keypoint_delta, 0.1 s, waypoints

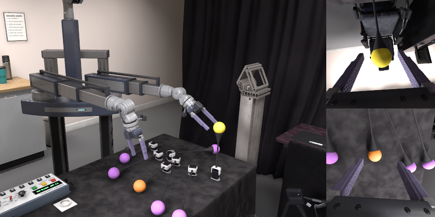R -101 599 1228, 23 97 3, 68 -14 -72, 80. L 250 502 1381, 67 57 -47, 61 -6 79, 80. Camera 793, 0 29 96, 100 -1 0

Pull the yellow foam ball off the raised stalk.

R500500500500501500500500500 L509501493500501500501501499
